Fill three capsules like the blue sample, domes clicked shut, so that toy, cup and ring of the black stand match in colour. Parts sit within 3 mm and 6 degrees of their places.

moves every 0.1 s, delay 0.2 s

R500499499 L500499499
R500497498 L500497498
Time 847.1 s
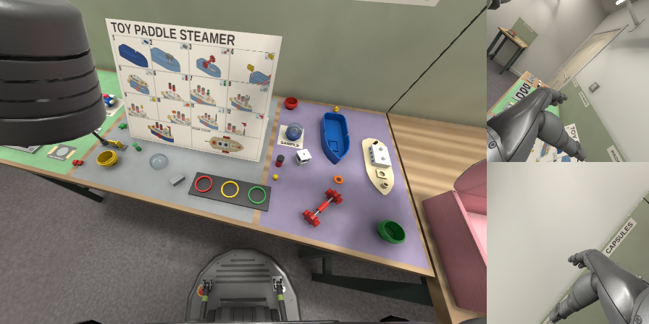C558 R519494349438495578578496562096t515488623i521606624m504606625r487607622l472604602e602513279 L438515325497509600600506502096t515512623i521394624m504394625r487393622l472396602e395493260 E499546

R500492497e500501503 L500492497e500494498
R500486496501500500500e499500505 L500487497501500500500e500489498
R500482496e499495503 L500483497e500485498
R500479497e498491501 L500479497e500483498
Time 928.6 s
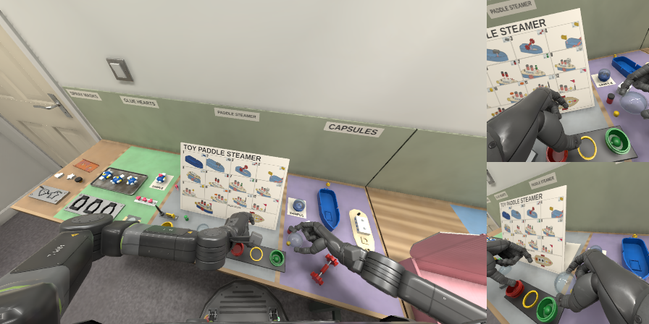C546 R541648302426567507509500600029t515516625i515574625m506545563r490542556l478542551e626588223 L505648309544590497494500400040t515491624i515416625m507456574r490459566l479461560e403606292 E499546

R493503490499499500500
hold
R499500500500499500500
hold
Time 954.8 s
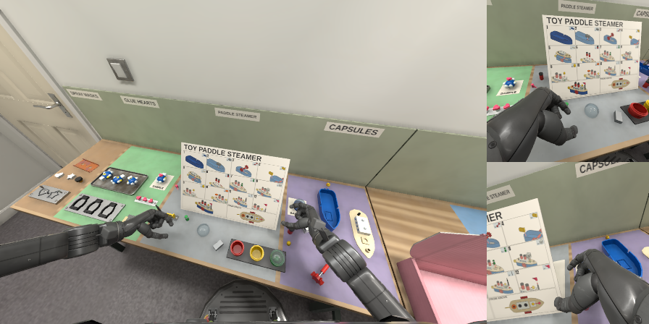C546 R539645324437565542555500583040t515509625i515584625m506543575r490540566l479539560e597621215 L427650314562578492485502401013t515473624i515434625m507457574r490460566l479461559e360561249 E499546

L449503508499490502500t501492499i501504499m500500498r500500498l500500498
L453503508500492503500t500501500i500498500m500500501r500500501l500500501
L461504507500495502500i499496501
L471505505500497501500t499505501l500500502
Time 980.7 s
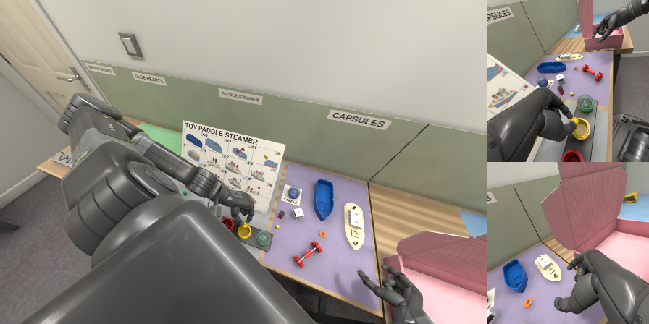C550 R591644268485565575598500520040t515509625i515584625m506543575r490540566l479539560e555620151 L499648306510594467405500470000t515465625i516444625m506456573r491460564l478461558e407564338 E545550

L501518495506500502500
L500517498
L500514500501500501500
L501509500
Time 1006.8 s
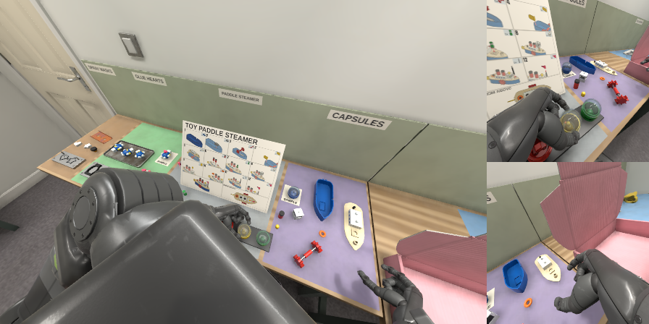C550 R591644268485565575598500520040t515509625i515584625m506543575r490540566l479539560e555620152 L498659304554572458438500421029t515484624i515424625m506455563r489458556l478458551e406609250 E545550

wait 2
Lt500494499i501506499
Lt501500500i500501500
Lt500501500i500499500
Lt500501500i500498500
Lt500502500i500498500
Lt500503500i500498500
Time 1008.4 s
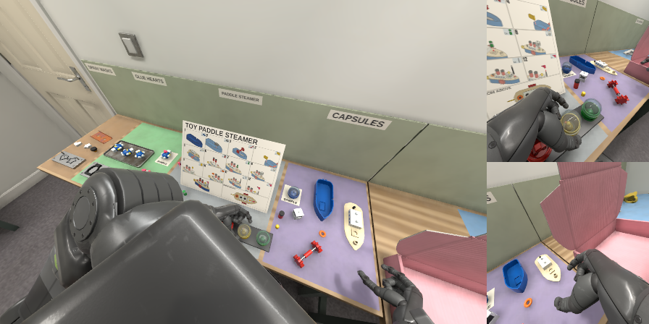C550 R591644268485565575598500520040t515509625i515584625m506543575r490540566l479539560e555620152 L498659304554572458438500421040t515491624i515416625m506457573r490460563l478460557e406609250 E545550

L497482497r500500502l501500501
L492481490
L489486485
L489493484l500501501
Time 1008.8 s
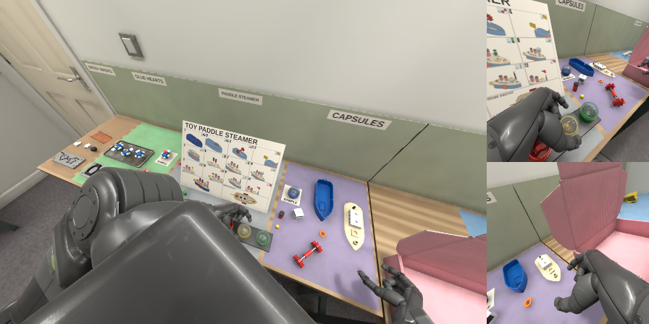C550 R591644268485565575598500520040t515509625i515584625m506543575r490540566l479539560e555620152 L496653303554573458438500421040t515491624i515416625m506456574r490460566l478460559e405607249 E545550

L491500488
L496505494e494490497
L499509498499500500500e495496503
L499511500498500502500
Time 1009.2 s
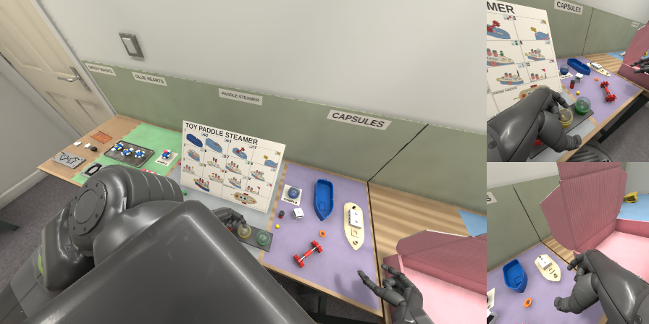C550 R591644268485565575598500520040t515509625i515584625m506543575r490540566l479539560e555620152 L492651298554573458438500421040t515491624i515416625m506456574r490460566l478461560e401599243 E545550

L498512500498501504500
L498514499498501505500
L498516499497501505500i498500500
L498517498496501506500i495499500
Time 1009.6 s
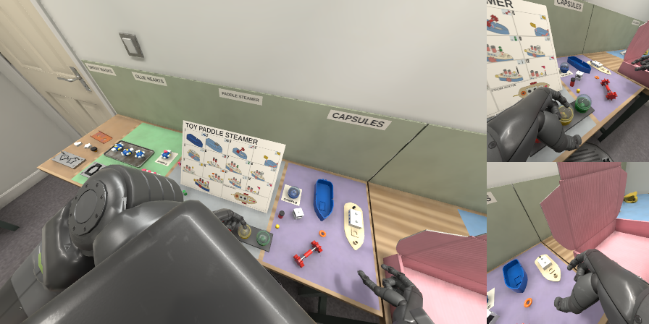C550 R591644268485565575598500520040t515509625i515584625m506543575r490540566l479539560e555620152 L492654297554573457438500421040t515491624i519416625m506456574r490460566l478461560e401598245 E545550

L498518497i493499500
Li491499501
Li490499501
Li489499501
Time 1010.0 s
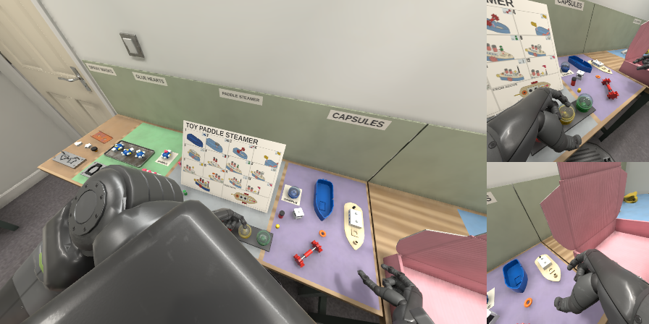C550 R592644269485565575598500520040t515509625i515584625m506543575r490540566l479539560e556620153 L492654298554573458439500421040t515491624i521416625m506456574r490460566l478461560e401599246 E545550

Li489498500
L499515497496501506500i488498499
L500510497497501504500i488498499
L500507498497501502500i488498499
L499504499497500502500i490498499
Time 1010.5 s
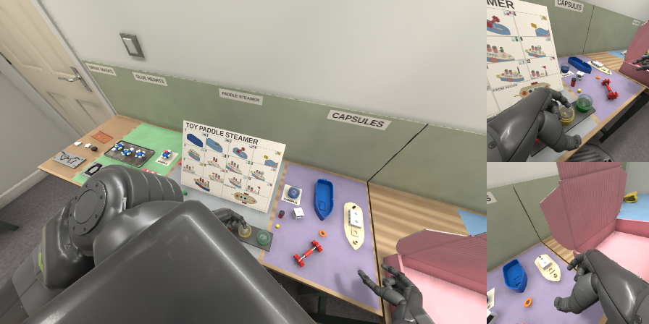C550 R592644269485565575598500520040t515509625i515584625m506543575r490540566l479539560e556621153 L492654298554573458439501421040t515491624i519417626m506456574r490460566l478461560e401599246 E545550

L499502500498500502500i492498499
L499501500
L499499501498500501500
L499497501i495499499
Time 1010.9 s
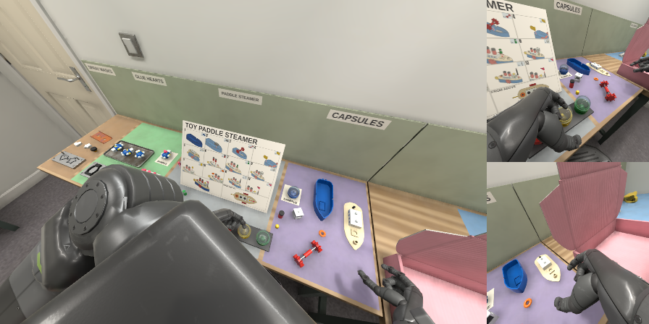C550 R591644269485565575598500520040t515509625i515584625m506543575r490540566l479539560e555620152 L492652297555572458438502421040t515491624i513416625m506456574r490460566l478461560e400598245 E545550

L502495504i496500499
L508495510i501501500
L513501516i502502500
L516510519i503502500
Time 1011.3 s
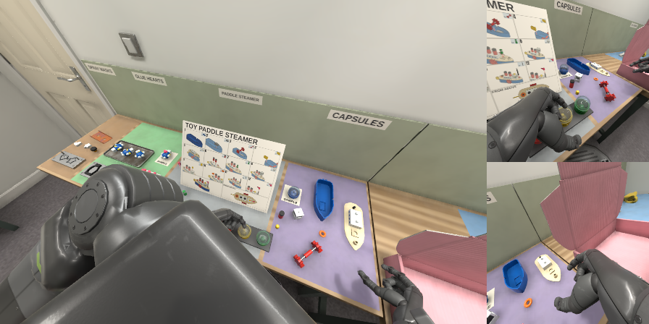C550 R591644268485565575598500520040t515509625i515584625m506543575r490540566l479539560e555620152 L492651297555572457438501421041t515491624i512414625m506456574r490460566l478461560e400598245 E545550

L513516516i502501500e513521510
L506518508e509512503
L502515502e503504500
L500510500
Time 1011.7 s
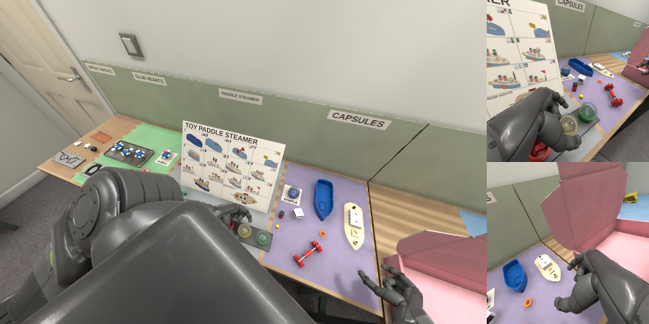C550 R591644268485565575598500520040t515509625i515584625m506543575r490540566l479539560e555620152 L498655304555572457438500422040t515491624i515416625m506456574r490460566l478461560e404607251 E545550

L500505500
hold
hold
hold
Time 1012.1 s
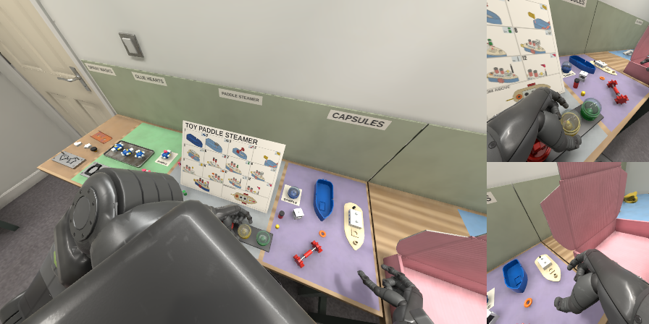C550 R591644268485565575598500520040t515509625i515584625m506543575r490540566l479539560e555620152 L498660304555572457438500421040t515491624i515416625m506456574r490460566l478461560e405608252 E545550

hold
Lt500495500i500505500
hold
L501500501i500505500
Lt500496500i500505500
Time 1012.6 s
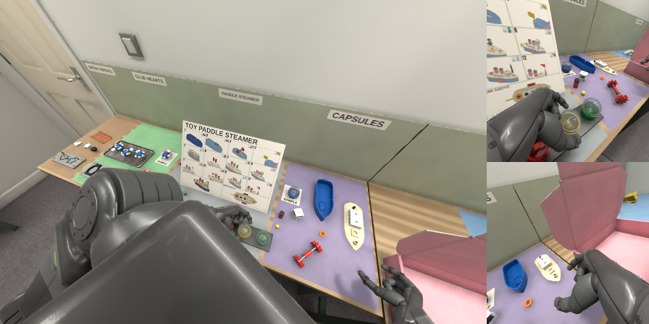C550 R591644268485565575598500520040t515509625i515584625m506543575r490540566l479539560e555620152 L498660304555572457438500421039t515490624i515417625m506456574r490460566l478461560e405608252 E545550

Li500505500
Lt500496500i500505500
Lt500498500i500503500
Lt500493499i501507499m500500498r500499498l501499498
Lt500490499i501509499m500500497r500500497l501499497
Lm500500497
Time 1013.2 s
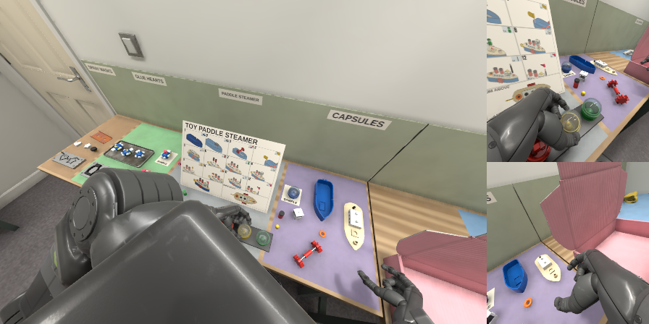C550 R591644268485565575598500520040t515509625i515584625m506543575r490540566l479539560e555620152 L498660304555572457438500421031t515486624i515423626m506456574r490460566l478461560e405609252 E545550

L500498501t501489499i501511499m500500497r500500497l501500497
L500496501m500500497r500500497
L501495501i501511498m500500497l501500498
Lm500500497r500500497l500500498
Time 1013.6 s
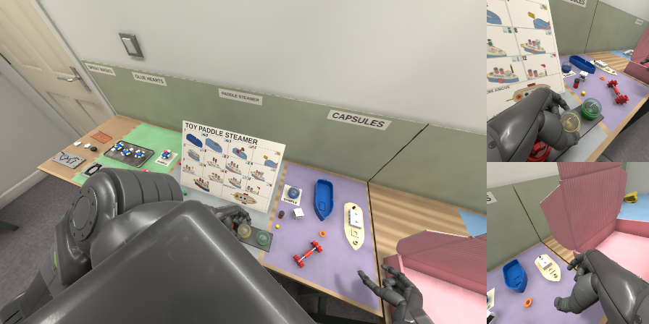C550 R591644268485565575598500520040t515509625i515584625m506543575r490540566l479539560e555620152 L498660304555572457438500421029t515485624i515424626m506456570r490460562l479460556e405608252 E545550

hold
Lm500500497r500499497l500500498
hold
Lm500500497r500499498l500499498
hold
